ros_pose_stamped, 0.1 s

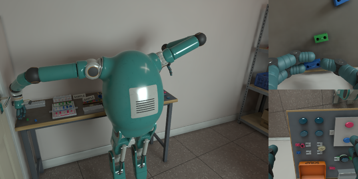R 251 -422 221, 0 -1 -100, 0 100 -1, 126, tips 0 -75 146, 12 74 147, -12 74 147. L 304 713 16, 2 3 -100, -98 18 -1, 15, tips 0 20 130, 12 -5 129, -12 -20 131. Base. Camera -1089 453 722, 85 -37 -38, -40 -92 1
right_pose: {position: {x: 0.2510, y: -0.4223, z: 0.2207}, orientation: {x: 0.000, y: 1.000, z: -0.004, w: 0.001}}
right_gripper: {position: 0.1261}
right_thumb: {thumb_x: 0.0000, thumb_y: -0.0749, thumb_z: 0.1456}
right_index: {index_x: 0.0115, index_y: 0.0737, index_z: 0.1467}
right_middle: {middle_x: -0.0115, middle_y: 0.0737, middle_z: 0.1467}
left_pose: {position: {x: 0.3039, y: 0.7126, z: 0.0159}, orientation: {x: -0.641, y: 0.767, z: 0.005, w: 0.014}}
left_gripper: {position: 0.0154}
left_thumb: {thumb_x: 0.0000, thumb_y: 0.0198, thumb_z: 0.1296}
left_index: {index_x: 0.0115, index_y: -0.0054, index_z: 0.1294}
left_middle: {middle_x: -0.0115, middle_y: -0.0199, middle_z: 0.1308}
base: {forward: 0.0000, left: 0.0000, turn_left: 0.000}

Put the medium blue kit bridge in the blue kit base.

right_pose: {position: {x: 0.2510, y: -0.4222, z: 0.2206}, orientation: {x: 0.000, y: 1.000, z: -0.004, w: 0.001}}
right_index: {index_x: 0.0115, index_y: 0.0736, index_z: 0.1468}
right_middle: {middle_x: -0.0115, middle_y: 0.0736, middle_z: 0.1468}
left_pose: {position: {x: 0.3040, y: 0.7128, z: 0.0167}, orientation: {x: -0.642, y: 0.767, z: 0.005, w: 0.014}}
left_gripper: {position: 0.0001}
left_thumb: {thumb_x: 0.0000, thumb_y: 0.0171, thumb_z: 0.1283}
left_index: {index_x: 0.0115, index_y: -0.0055, index_z: 0.1295}
left_middle: {middle_x: -0.0115, middle_y: -0.0149, middle_z: 0.1297}
